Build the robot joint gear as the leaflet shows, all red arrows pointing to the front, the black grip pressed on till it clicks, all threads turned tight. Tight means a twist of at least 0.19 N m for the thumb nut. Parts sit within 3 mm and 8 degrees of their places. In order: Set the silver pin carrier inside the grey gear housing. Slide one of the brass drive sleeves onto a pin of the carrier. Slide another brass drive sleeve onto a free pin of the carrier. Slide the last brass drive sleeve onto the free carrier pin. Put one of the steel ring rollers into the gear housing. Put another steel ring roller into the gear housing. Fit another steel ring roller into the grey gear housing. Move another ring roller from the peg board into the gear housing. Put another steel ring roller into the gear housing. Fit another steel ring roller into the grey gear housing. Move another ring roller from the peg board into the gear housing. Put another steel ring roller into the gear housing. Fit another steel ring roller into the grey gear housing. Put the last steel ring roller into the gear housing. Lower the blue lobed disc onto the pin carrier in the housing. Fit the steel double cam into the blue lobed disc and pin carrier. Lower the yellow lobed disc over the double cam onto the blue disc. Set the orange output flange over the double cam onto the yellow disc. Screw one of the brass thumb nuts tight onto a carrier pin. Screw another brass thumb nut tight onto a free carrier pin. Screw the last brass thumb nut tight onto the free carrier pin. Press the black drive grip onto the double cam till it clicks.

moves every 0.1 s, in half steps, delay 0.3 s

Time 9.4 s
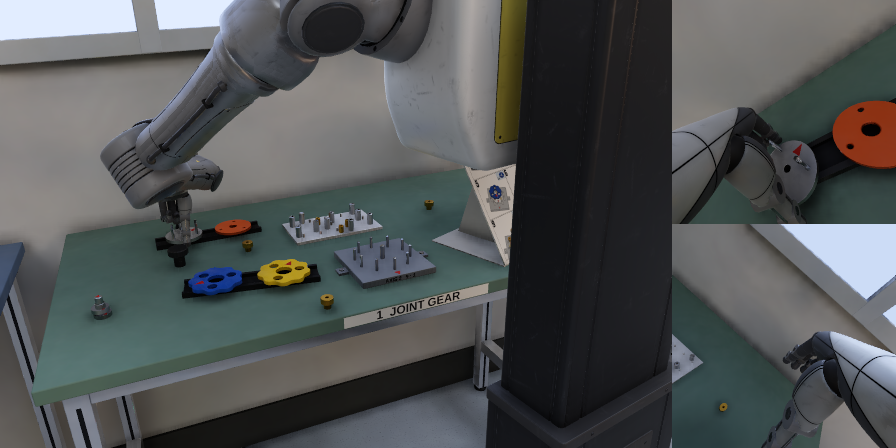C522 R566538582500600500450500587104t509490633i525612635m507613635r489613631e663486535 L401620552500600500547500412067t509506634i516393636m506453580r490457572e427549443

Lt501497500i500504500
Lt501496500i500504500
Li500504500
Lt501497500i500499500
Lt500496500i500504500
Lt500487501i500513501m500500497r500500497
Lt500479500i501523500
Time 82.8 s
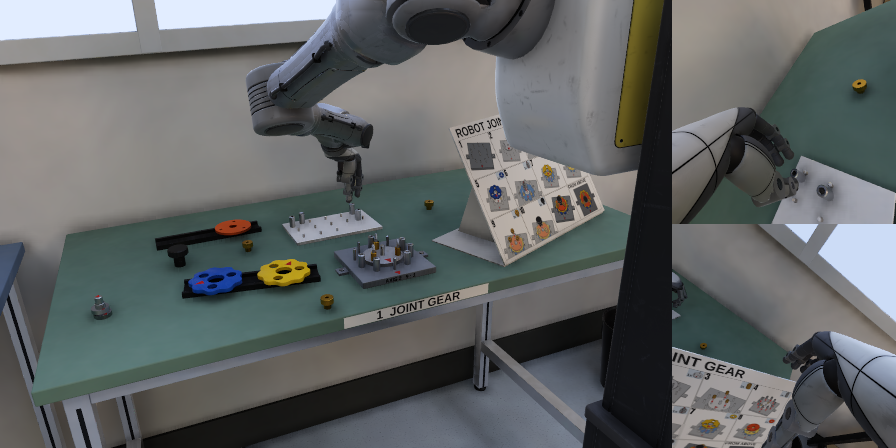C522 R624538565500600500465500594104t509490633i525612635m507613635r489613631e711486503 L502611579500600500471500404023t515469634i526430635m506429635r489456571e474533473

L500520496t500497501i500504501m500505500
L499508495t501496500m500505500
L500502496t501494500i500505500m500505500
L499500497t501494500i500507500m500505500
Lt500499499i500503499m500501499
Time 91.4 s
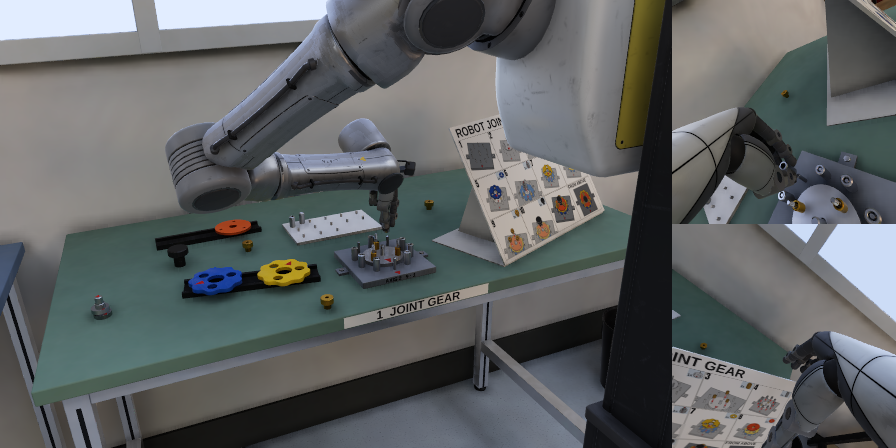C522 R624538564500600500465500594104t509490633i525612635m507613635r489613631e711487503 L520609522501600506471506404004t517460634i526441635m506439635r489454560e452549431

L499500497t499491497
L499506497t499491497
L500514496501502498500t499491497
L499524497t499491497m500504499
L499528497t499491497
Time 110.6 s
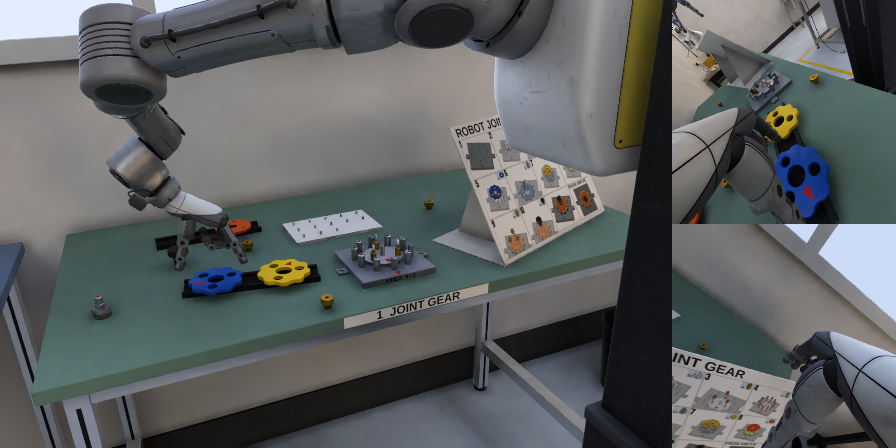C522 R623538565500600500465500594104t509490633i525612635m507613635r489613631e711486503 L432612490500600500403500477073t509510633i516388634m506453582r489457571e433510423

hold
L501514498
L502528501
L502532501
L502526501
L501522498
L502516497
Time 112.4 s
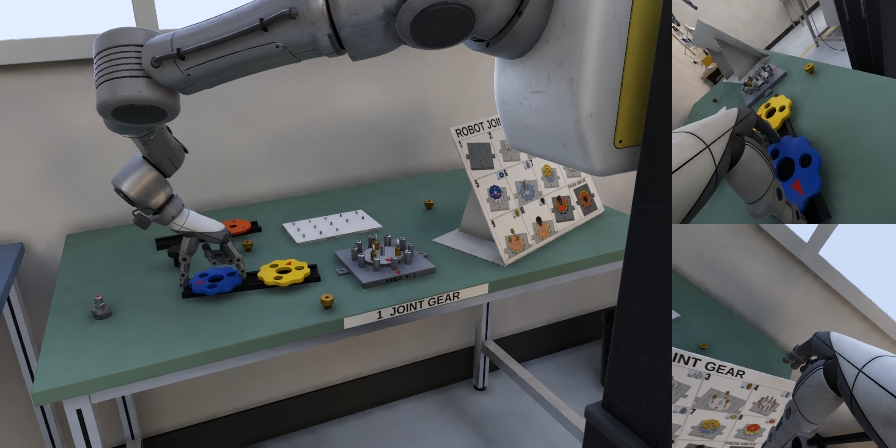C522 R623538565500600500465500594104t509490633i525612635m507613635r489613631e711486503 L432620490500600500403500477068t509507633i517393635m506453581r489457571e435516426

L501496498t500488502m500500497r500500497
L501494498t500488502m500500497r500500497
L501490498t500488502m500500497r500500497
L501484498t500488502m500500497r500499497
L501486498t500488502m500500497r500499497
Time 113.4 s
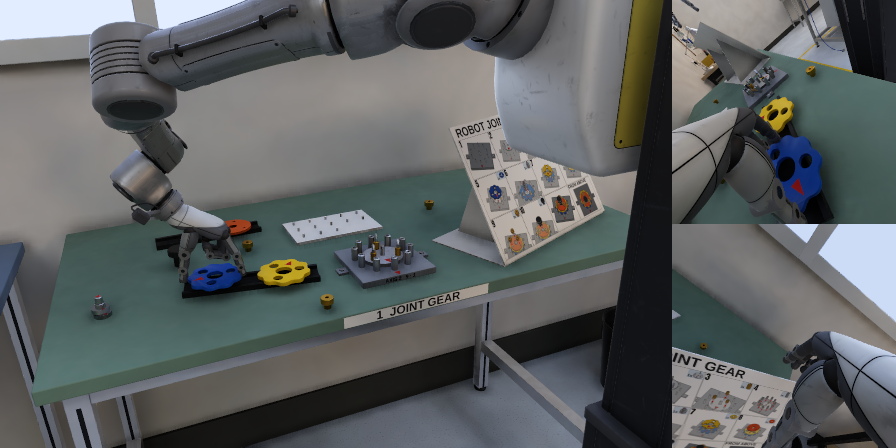C522 R623538564500600500465500594104t509490633i525612635m507613635r489613631e711486503 L432618490500600501403500477067t509506634i517394635m507453571r489456562e434515425

L502486497t500481502i500519502m500499500r500499500
L502456497t500468502i501532502m500500501r500500501e492468498
L503422499t501460500i502539500r500500501
L507392500t501460500
L529386503498498499500t501459500i501539500m500500499r500500499
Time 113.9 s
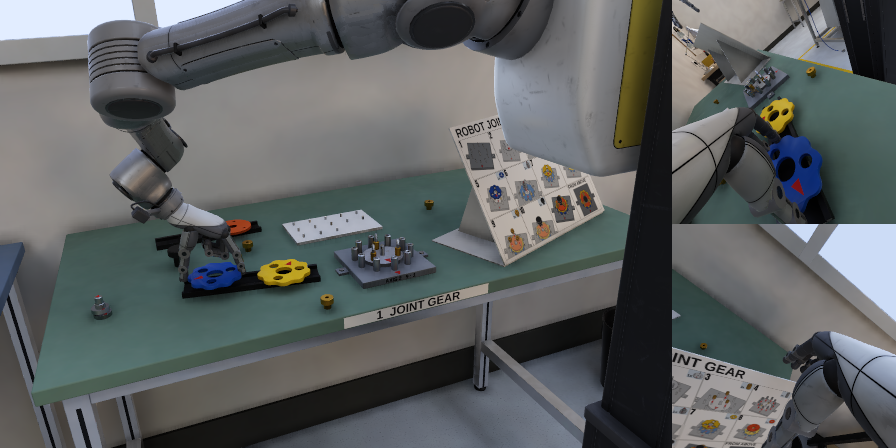C522 R623538565500600500465500594104t509490633i525612635m507613635r489613631e711486503 L432616490500600500403500477066t509506634i517394635m507452568r489454561e434514425

L567408511498494499500t501460500r500500499e492438482
L602438520498490499500t501460500e496452491
L622460525500488500500t501460500e498468499
L628474526501482498500t501460500e500478507
L628482526501472498500t501460500e503476511
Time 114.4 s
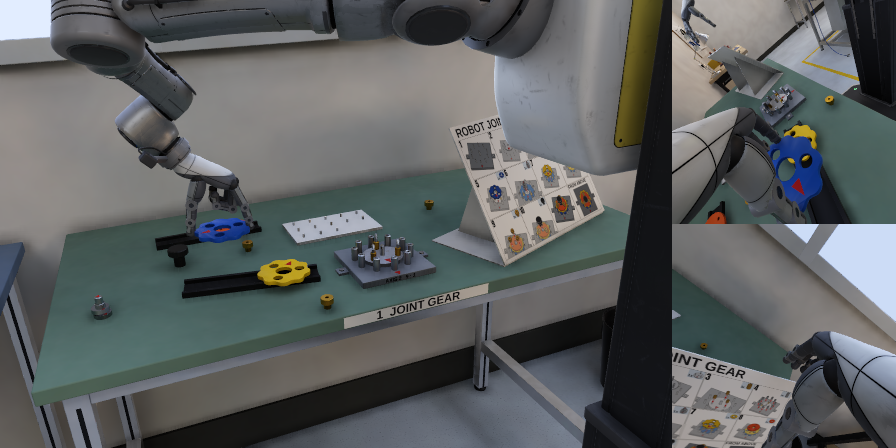C522 R623537564500600500465500594104t509490633i525612635m507613635r489613631e711486503 L441592492499600500403499475065t510505634i517394636m507452568r489454560e431497417

L620488521501464498500t501460500
L597494517501464498500t501460500e504480521
L571498513503466499500t501460500e506476526
L560502512503466499500t501460500
L561504510501466498500t501460500e502516513
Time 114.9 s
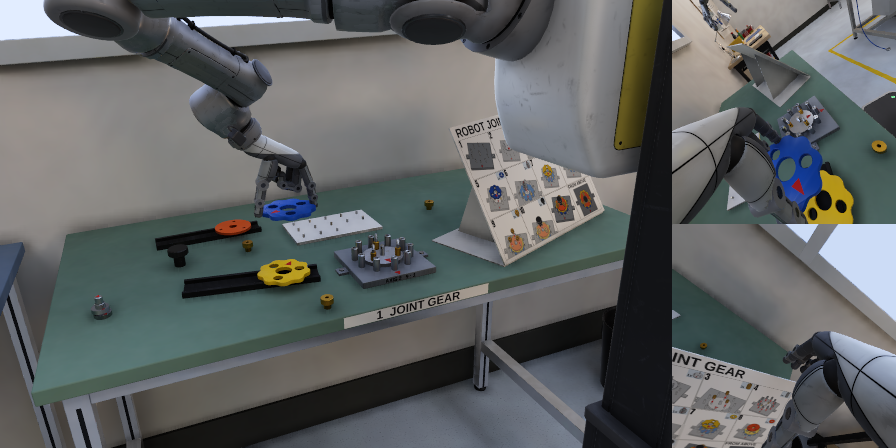C522 R623538565500600500465500594104t509490633i525612635m507613635r489613631e711487503 L473587498499600499412499453065t510505634i516394636m507452568r489454560e431489418

Re498508503 L564506509501462498500t501460500e495568485
Re498508503 L562508508503456499500t501460500e495604472
L559508509504454500500t500460500e501612478
L562510513503448499500t500460500i502540500
L578516517502434501500t500460500
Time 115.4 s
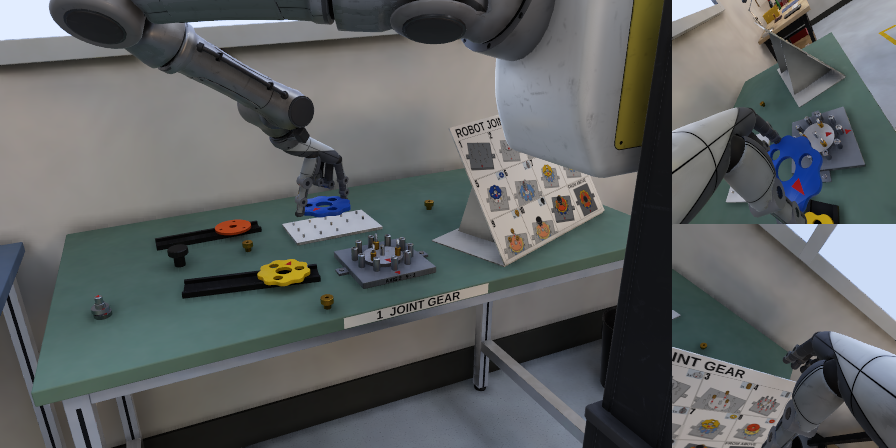C522 R624538565500600500465500594104t509490633i525612635m507613635r489613631e711487503 L490588501499600498431498427065t510505634i516394636m507452568r489454560e431491421

L592526521502420501500t500460500
L591548523503420502500t500460500
L576570516503432502500t500460500
L544576507503458502500t500460500e565606524
L516564500t500460500
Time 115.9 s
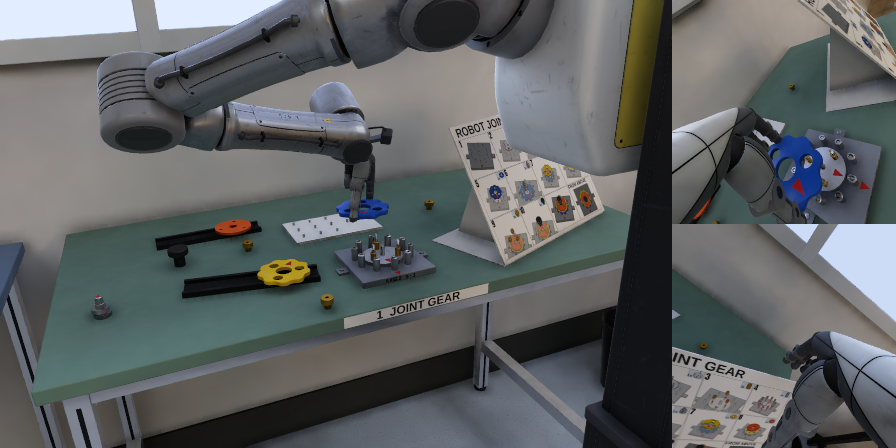C522 R623538565500600500465500594104t509490633i525612635m507613635r489613631e711487503 L510592506501600498482499402065t510505634i517395636m507452568r489454560e436524422

L499538497t500460500
Lt500460500
Lt500460500
Lt500460500
Lt500460500
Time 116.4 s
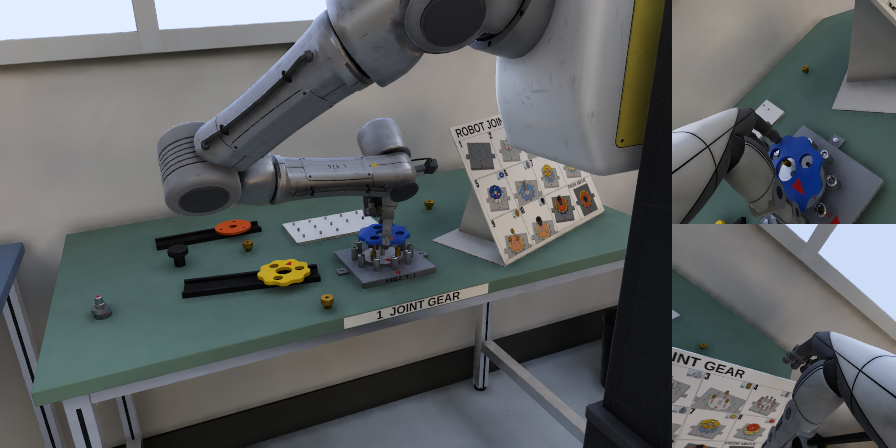C522 R623538565500600500465500594104t509490633i525612635m507613635r489613631e711487503 L518607507500600500507500400065t510505634i517395636m507452568r489454560e450548427

Lt500460500
L498500496501500498500t500460500
L497502498500500496500t500460500
L497508498t500460500
L498514496t500460500
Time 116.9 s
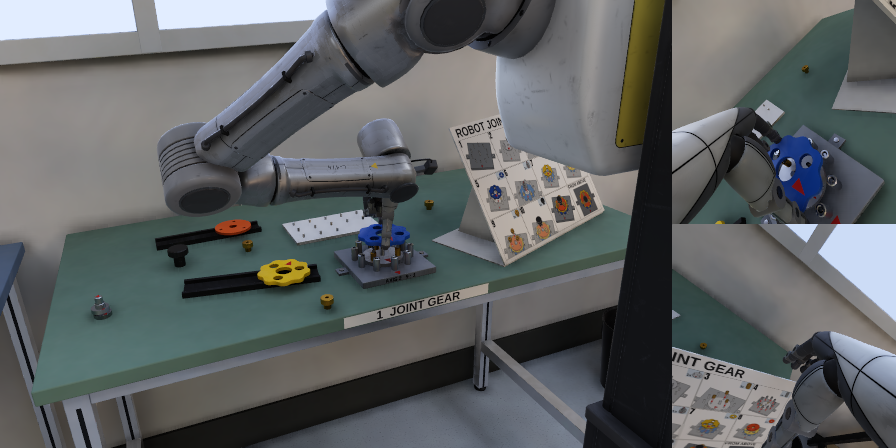C522 R624538565500600500465500594104t509490633i525612635m507613635r489613631e711487503 L518607507500600500506500400065t510505634i517395636m507452568r489454560e450548427

L499518497t500460500
L499520497t500460500
L499514497t500460500
L499506497t500460500
Lt500460500
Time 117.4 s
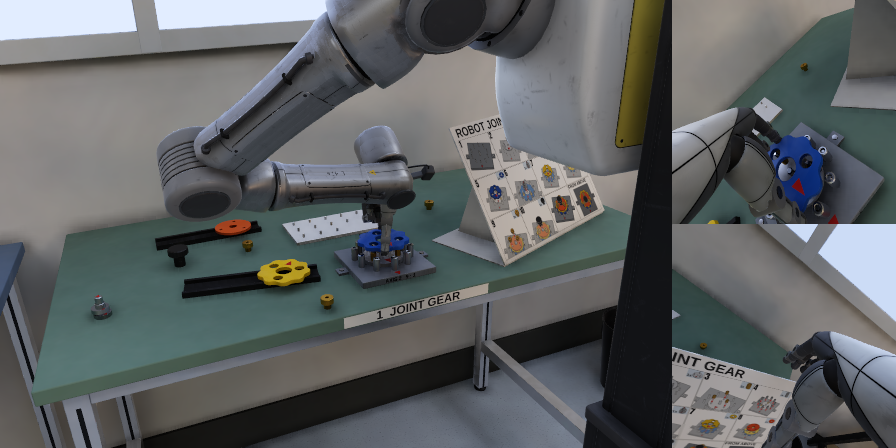C522 R624538565500600500465500594104t509490633i525612635m507613635r489613631e711487503 L517611508502600500506500400065t510505634i517395636m507452568r489454560e450549425

L499498497t500460500
Lt501460500
L499502497t501460500
L498510499t501460500
L498514499t501460500
L499516497t501460500
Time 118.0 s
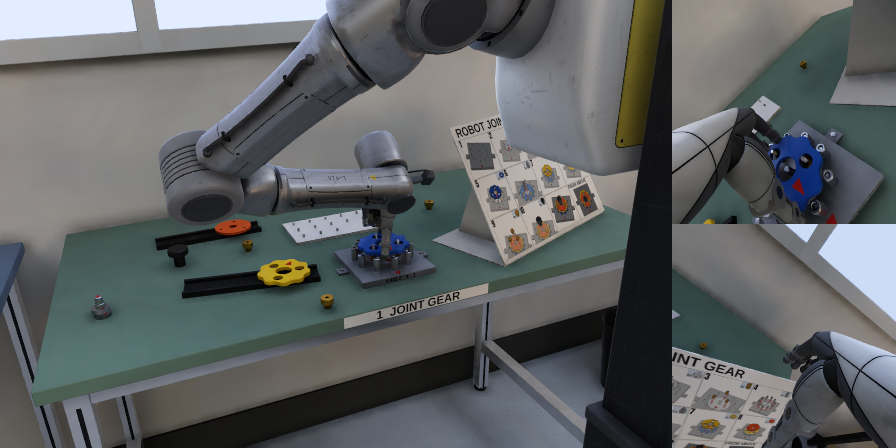C522 R624538565500600500465500594104t509490633i525612635m507613635r489613631e711487503 L517612507502600500506500400065t510505634i517395636m507452568r489454560e450550425

L499516497t501460500
L499516497t501460500
L499510497t501460500
Lt501460500
Lt501460500
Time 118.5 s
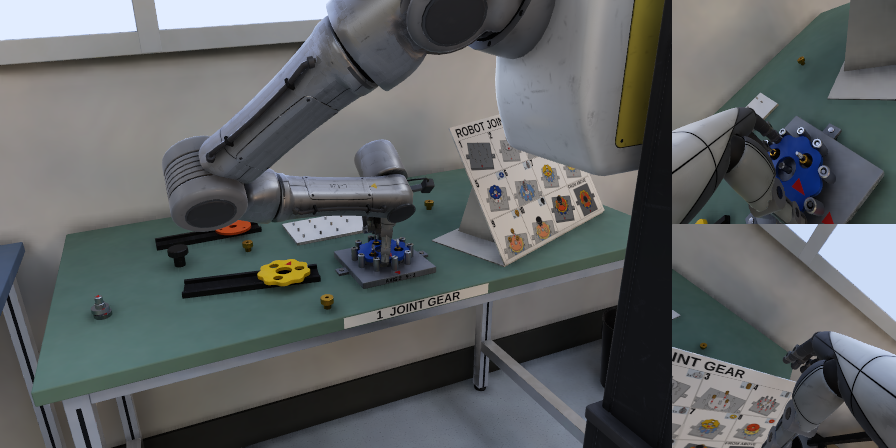C522 R624538565500600500465500594104t509490633i525612635m507613635r489613631e711487503 L517617508501600500506500400065t510505634i517395636m507452568r489454560e452552424

Lt501460500
Lt501462500i501538500
Lt500482502i500518502
Lt500501500i500500501
Li500499500
hold
Lt500500501i500501500
L499498497t500501500i500499500
L499496497i500497500
L499494497t500501500
L499484497i500498499m500501503r500501503
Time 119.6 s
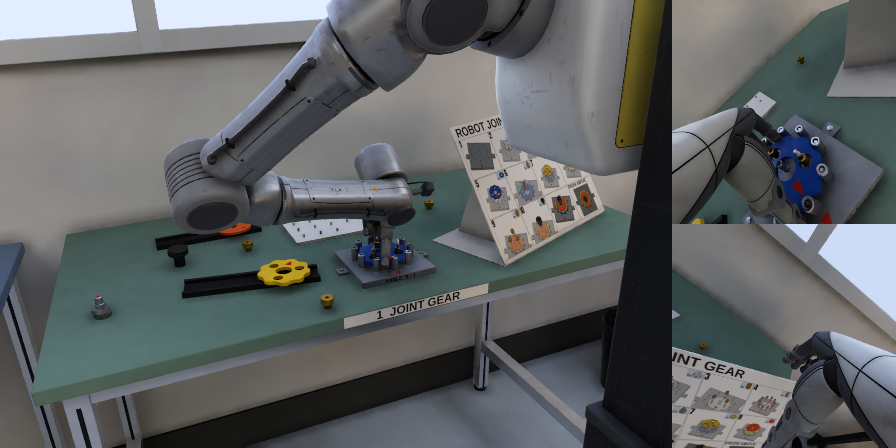C522 R624538565500600500465500594104t509490633i525612635m507613635r489613631e711487503 L517618507502600500506500400070t509508633i517392635m507452568r489454560e452553423

L499468497t500501500m500501506r500501506e489480512
L498450499m500500506r500501506
L498438499i499496499m500500507r500501506
L499440497m500500506r500501505
L499450497m500500505r500501504
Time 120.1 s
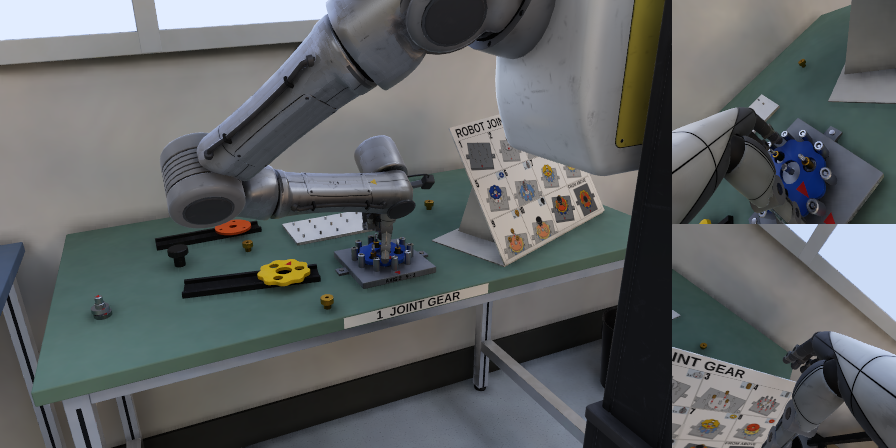C522 R624538565500600500465500594104t509490633i525612635m507613635r489613631e711487503 L517613507502600500506500400071t509510633i517393636m507453572r489455565e451551424

L499466497
Li500499500
hold
hold
hold
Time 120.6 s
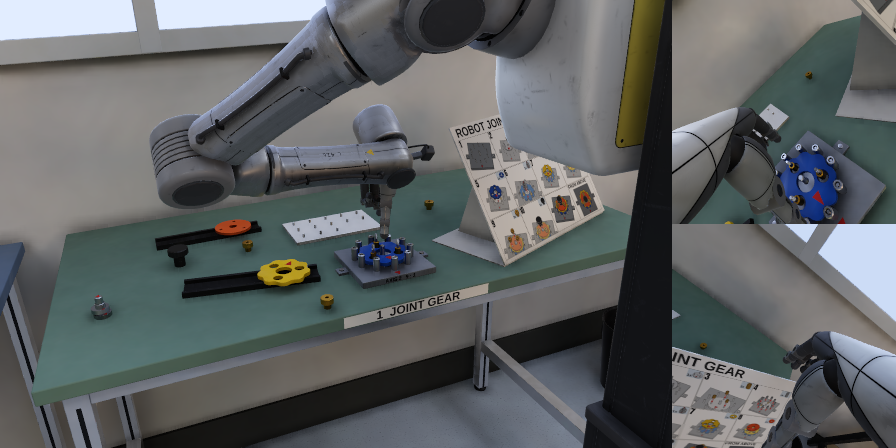C522 R624538565500600500465500594104t509490633i525612635m507613635r489613631e711487503 L517601507502600500506500400073t509510633i516388634m507453580r489456571e448545427

L499498497i501499500m500500502
Li503498500m499499515
Li506498500m498483539
Li507499500m499458549
Li506499500m501445536
Lm502457515
Lm501473502
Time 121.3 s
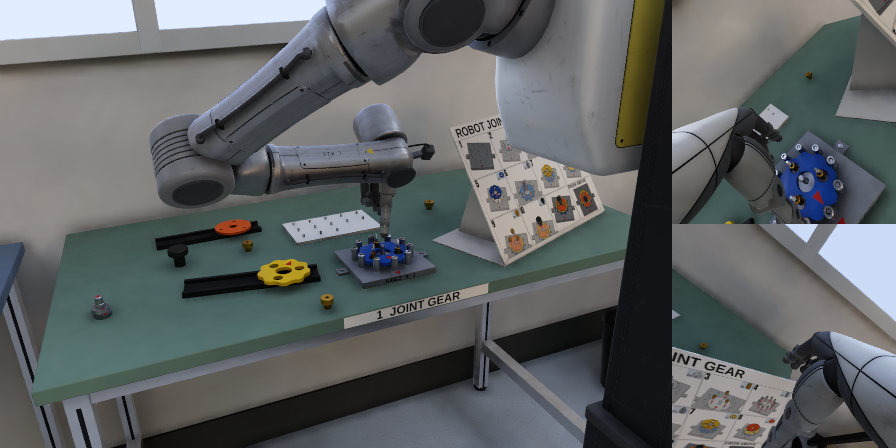C522 R624538565500600500465500594104t509490633i525612635m507613635r489613631e711487503 L517601507502600500506500400074t509510633i520388635m506451599r489456571e448545427

hold
Lt500498501i500501501m500499500
L499482497t501495501i500504501m500508500
L499454497t501491500i500508500m500511500e486472515
L492422498t502491500i500509500m500511500e476450518
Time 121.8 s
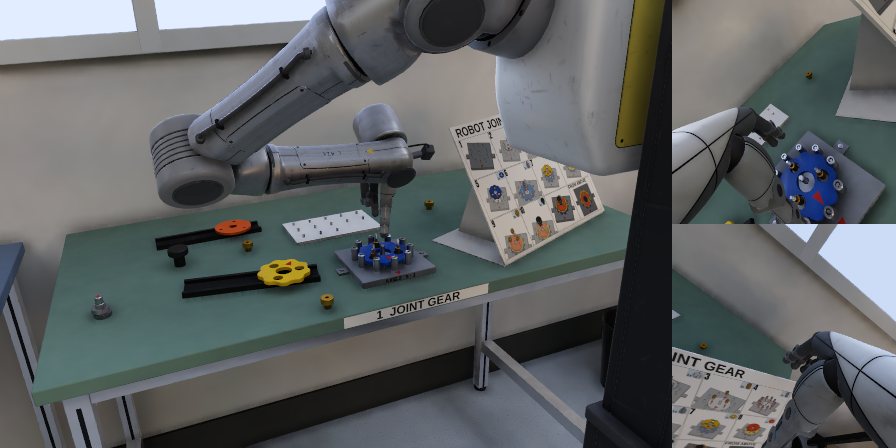C522 R624538565500600500465500594104t509490633i525612635m507613635r489613631e711487503 L517601507502600500506500400104t509510633i525387635m507389635r489456571e448545427

L480400495500504500500t501494499i500507499m500511500e466430510
L450408487500510500500t501495499i500507499m500511500e452412479
L415434479500516500500t501493500i500508500m500511500
L389456472498520499500t502490500i500509500m500511500
L380466472498522499500t502489500i500510500m500511500
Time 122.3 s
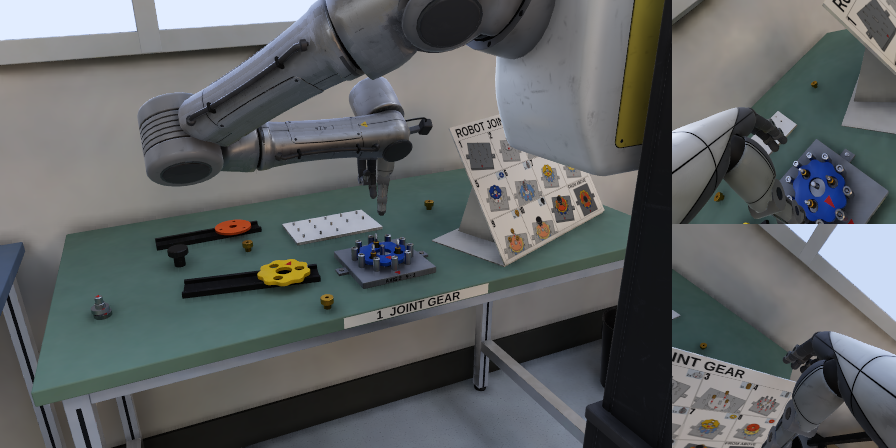C522 R624538565500600500465500594104t509490633i525612635m507613635r489613631e711487503 L515586507502600500505500400081t510499634i525399636m507403635r489456571e443536429

L379472474500522500500t502489500i500511500m500511500
L381474475500522500500t502489500i500511500m500511500
L381472475500522500500t502490500i500511500m500505500
L381472475500522500500t502491500i500511500m500505500
L380474472500522500500t501491500i500505500m500502500
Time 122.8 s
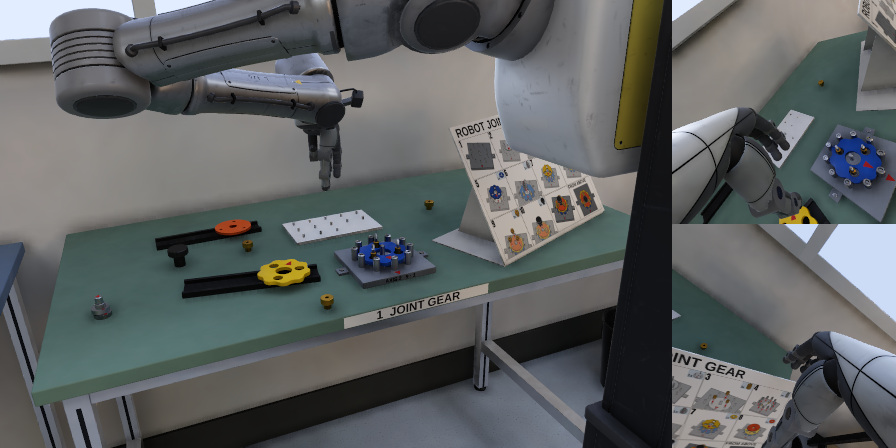C522 R623538564500600500465500594104t509490633i525612635m507613635r489613631e711487503 L488574502501600499488499401051t513485634i525414635m507421635r489456571e430508407

L381478470500520500500t500498500i500505500
L380484467500518500500t500497500
L382492464499516502500t500501500i500501500m500501500
L386498461499514502500t501490498i500504499m500505498r500500499
L388508458500514500500t500499500i500501500m501500500r500501500
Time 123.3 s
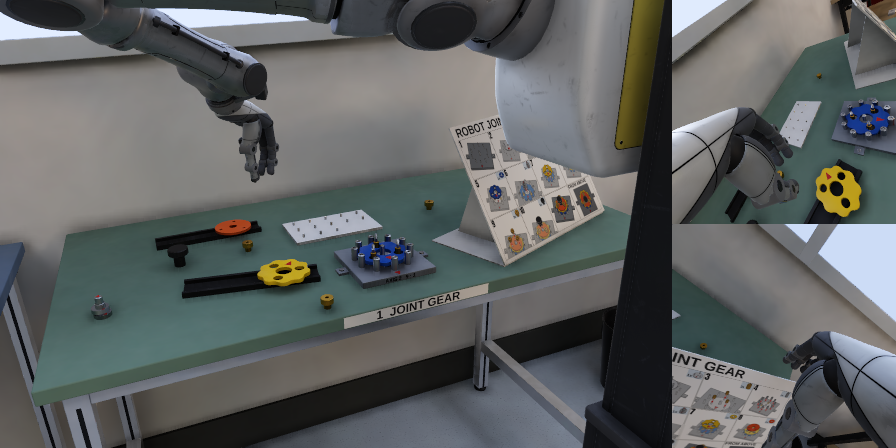C522 R623538565500600500465500594104t509490633i525612635m507613635r489613631e711487503 L456568495501600499468500405028t515472634i525427636m507429635r489456571e431484392

L389516456500510500500t500499500i500502500m500501500e498508503
L390524455500508500500t500490498i499506499m500504499r500500498e497514510
L391528453t500501501i500499500m500499500r500499500
L392530451499504502500
L393532449m500496501
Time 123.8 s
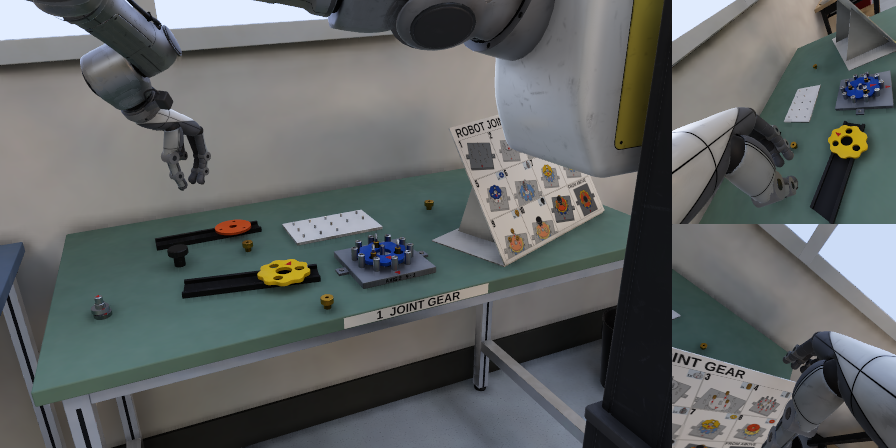C522 R623538565500600500465500594104t509490633i525612635m507613635r489613631e711487503 L425569486501600500457501410022t515469634i525430635m507431635r489457571e432480388

L393532449499504502500r500500501
L402546454
L415566462499502502500
L443590474e500580560
L475608488e505584559
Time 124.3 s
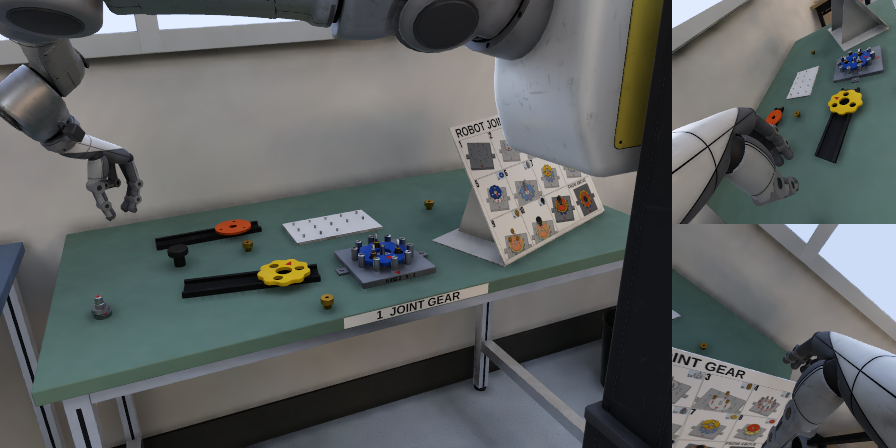C522 R623538564500600500465500594104t509490633i525612635m507613635r489613631e711487503 L396577474501600500454501411023t515469634i525429635m507430635r489456571e430489392

L496602495e509578549
L504584498e512564539
L504550498
L503520499
hold
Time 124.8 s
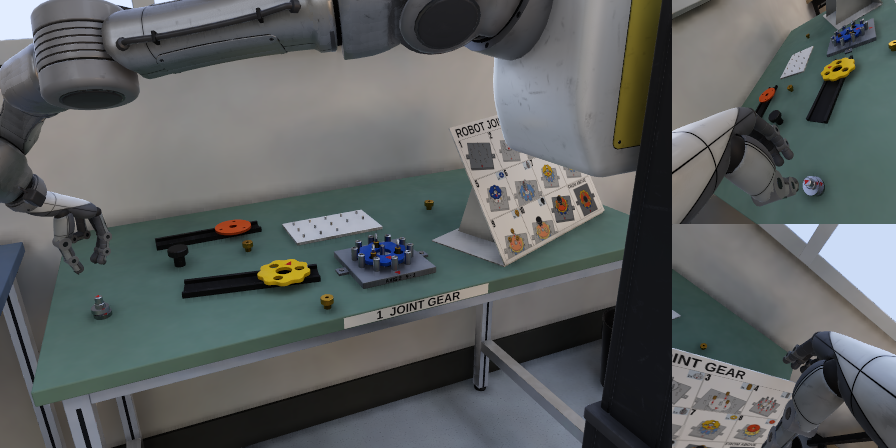C522 R623538565500600500465500594104t509490633i525612635m507613635r489613631e711487503 L383600468502600500453501412024t515470634i525429635m507429635r489456571e431509405

hold
hold
hold
L504496500
hold
L504496500
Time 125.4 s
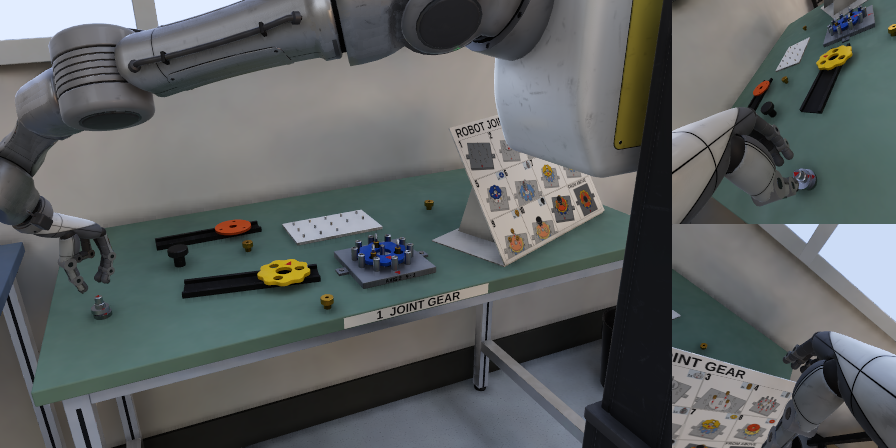C522 R623538564500600500465500594104t509490633i525612635m507613635r489613631e711487503 L383607468501600500453500412024t515470634i525429635m507429635r489456571e432514408

hold
hold
L501500498t500498500
L503512499t501495500i500504500m500503500
L503526499501500503500t501494500i500505500m500504500
L503534499t501495500i500505500m500505500
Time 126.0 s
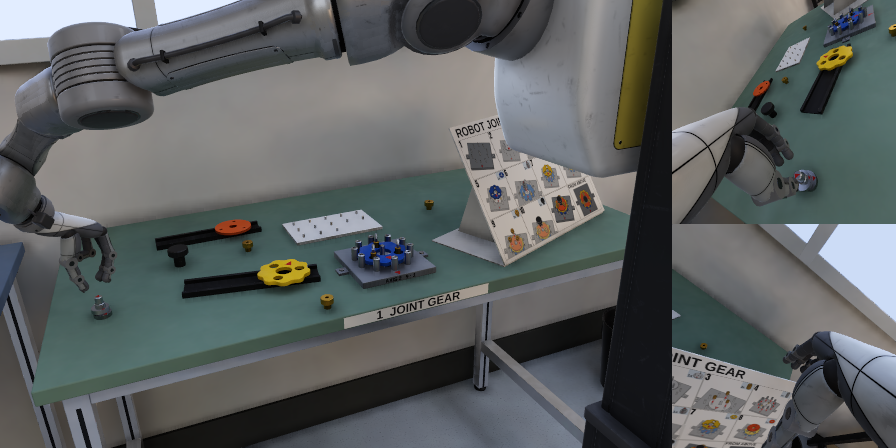C522 R623538564500600500465500594104t509490633i525612635m507613635r489613631e711487503 L384607469501600500453500412024t515470634i525429635m507429635r489456571e432514408

L504536498t501495500i500505500m500505500
L504526498t501495500i500505500m500505500
L502514497t501495500i500505500m500505500
L501504498t500501500m500505500
Lt501492497i499504498m500503498r500500499
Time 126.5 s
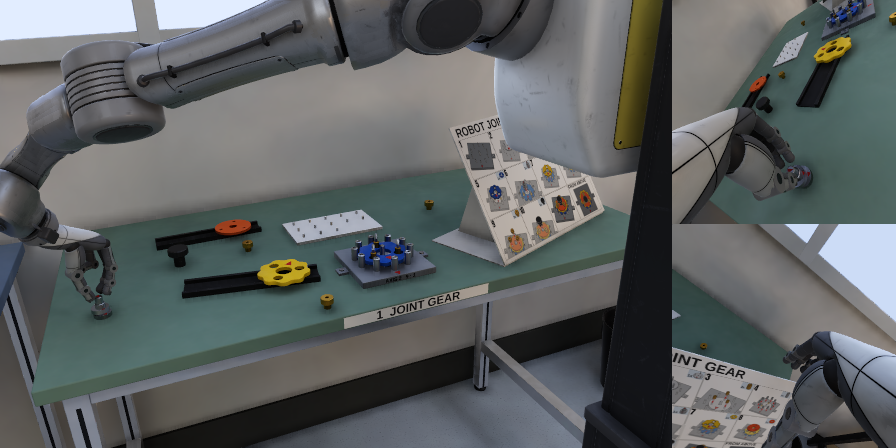C522 R623538564500600500465500594104t509490633i525612635m507613635r489613631e711487503 L383614469500600500453500412011t516463635i525435636m507435635r489456571e433520412

L503498499t502482493i498507497m500506496r500500497
Lt503478492i498508497m499506496
Lt502484495i499507498r500500497
Lt501485495i499508497r500500497
L503496499t501485494i498510496r500500497
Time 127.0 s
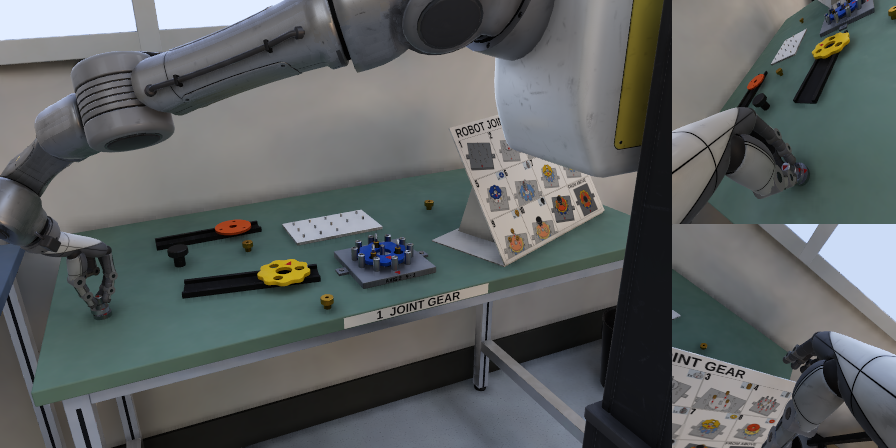C522 R623538564500600500465500594104t509490633i525612635m507613635r489613631e711487503 L383617469500600500453500412006t517460634i525438635m507438635r489456570e434522413

L503488499t501485494m500508496r500500497
L503462499t501484494r500499497
L507436500500502500500t501484494i498511496r500499497e484446468
L533418507500504500500t501483494m500508496r500499497e482424448
L566418518501506498500t501481492i497512495m500509495r500499497e485414443
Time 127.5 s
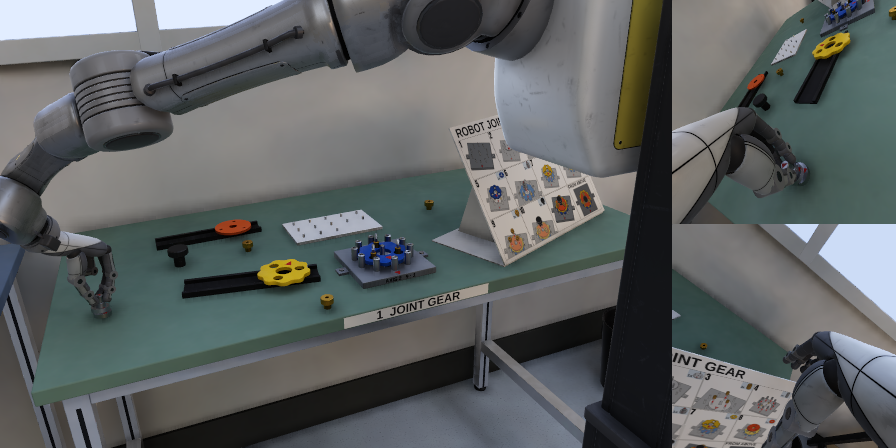C522 R623538565500600500465500594104t509490633i525612635m507613635r489613631e711487503 L383616469500600500453500412004t517458634i526438636m506438635r489456565e434521413

L601446526501510498500t501480492e491428451
L620480533501512498500t501481492r500499499e496452470
L628496538501514498500t501481492i497513495e498470487
L627496539501514498500t501481493e499478497
L627496539501514498500t501482493e499482506
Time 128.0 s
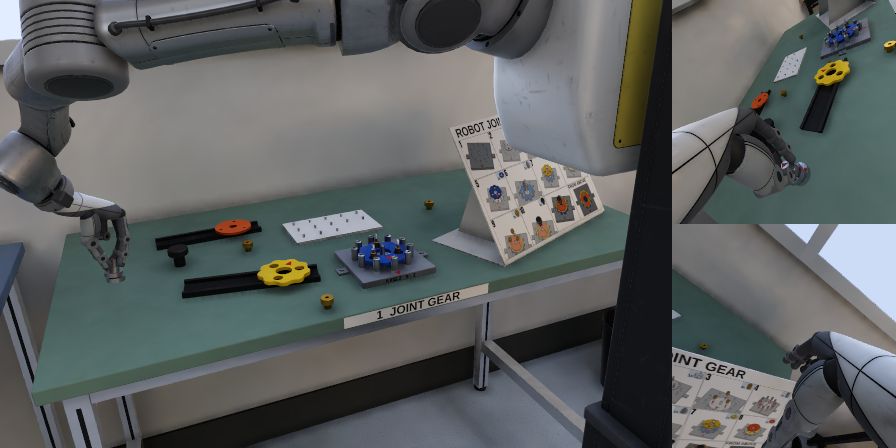C522 R623538564500600500465500594104t509490633i525612635m507613635r489613631e711487503 L395599472499600500449500414004t517458633i526437635m506438635r489454561e430502399

L628498538500514500500t501482493e499488518
L628498538500514500500t501481493e498492524
L628496538501514498500t500481493e499496534
L628496538501514498500t500481493
L627498537501514498500t500481492
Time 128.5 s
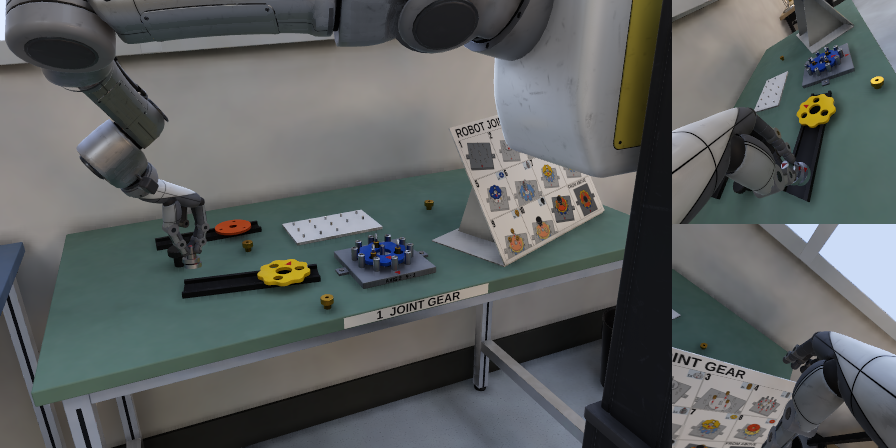C522 R623538564500600500465500594104t509490633i525612635m507613635r489613631e711487503 L428600482499600499439499421004t517458633i525437635m506438635r489454560e429495398

L627498537501514498500t500481492
L627498537500514500500t500481493
L627496537502514501500t500482493m500510495
L626496538503514499500t500482493e510534566
L627498537501514498500t500482493
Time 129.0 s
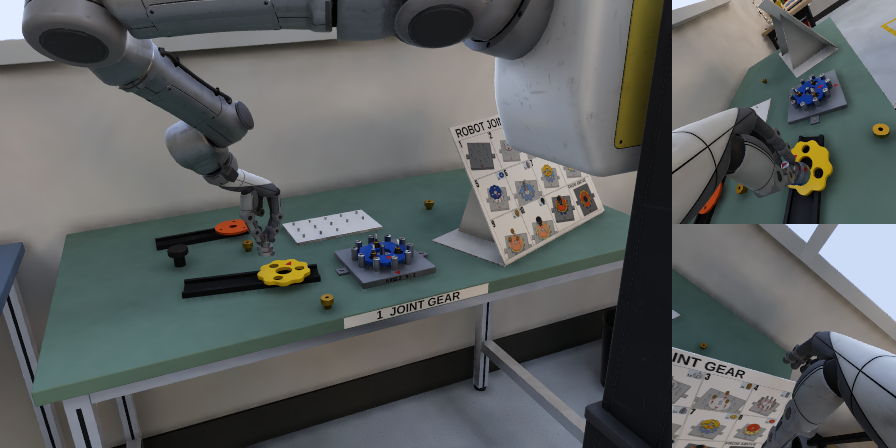C522 R623538565500600500465500594104t509490633i525612635m507613635r489613631e711487503 L461599492500600499429500429004t517458634i525437635m506438635r489454560e430495408

L627498537504514498500t500482493
L623498535511514493500t500482493
L615498532518512489500t499482493
L591504523519510488500t499482493
L562510513515506490500t499482493
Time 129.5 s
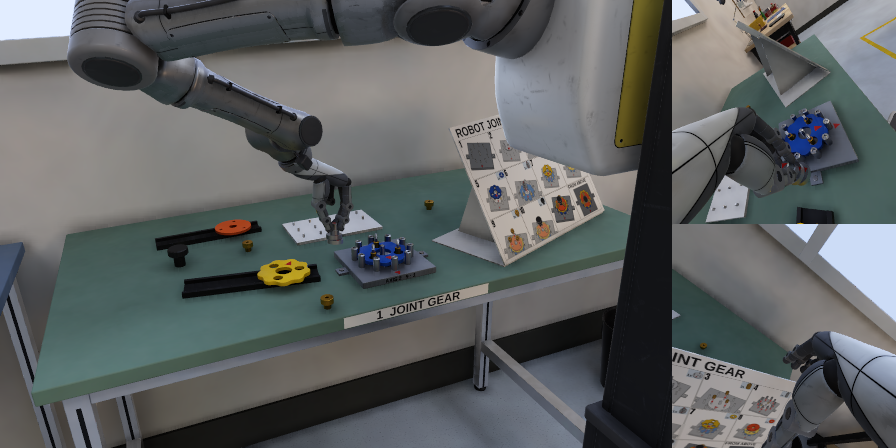C522 R623538565500600500465500594104t509490633i525612635m507613635r489613631e711487503 L498599503501600501420501440004t517458634i525437635m506438635r489454560e434509426

L529508505508504493500t499482493
L510504499t499482493
Lt499482493
Lt499482493
Lt499482493
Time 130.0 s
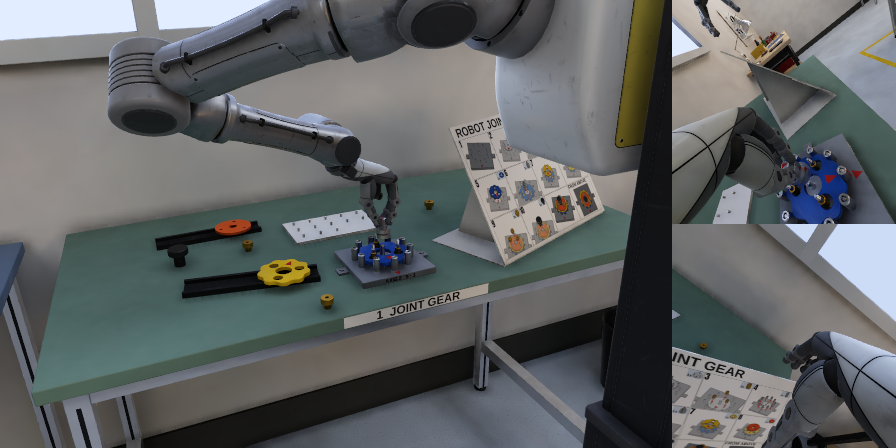C522 R624538565500600500465500594104t509490633i525612635m507613635r489613631e711487503 L516601508508599511416513447004t517458634i525437635m506438635r489454560e437520429

Lt499482493
L498498496t499482493
L496500495t499482493
Lt498482493i498514495
Lt498482493
Lt498482493
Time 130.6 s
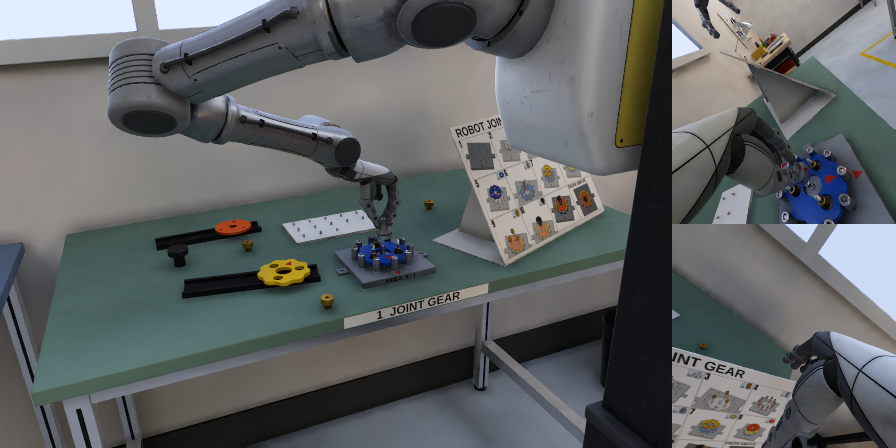C522 R624538565500600500465500594104t509490633i525612635m507613635r489613631e711487503 L516601508509599512416514447004t517458634i525437635m506438635r489454560e437520429

Lt498482493i497513495
L501500498502500504500t498482493
L502502497507498508500t498482493
L500510496508498509500t498482493
L500520496t498482493
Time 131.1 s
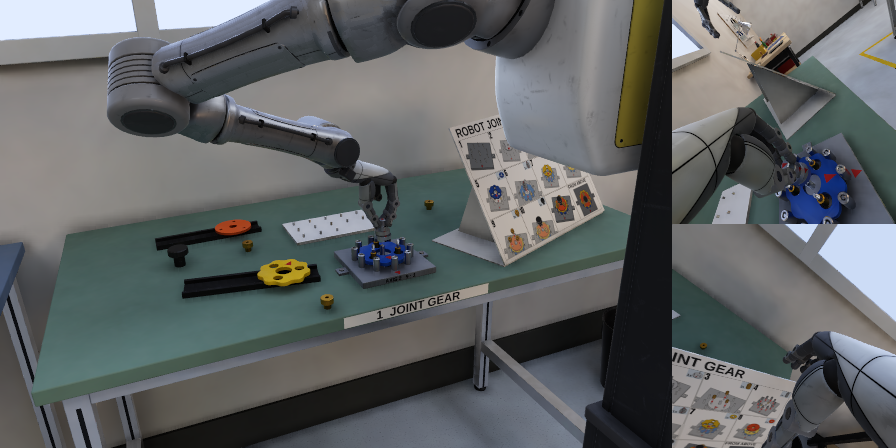C522 R624538565500600500465500594104t509490633i525612635m507613635r489613631e711487503 L516601508508599512416514447004t517458634i527438635m507438635r489454560e437520429

L501522498t498482493
L501512498t498482493
L499502497t498482493
Lt498482493
Lt498482493
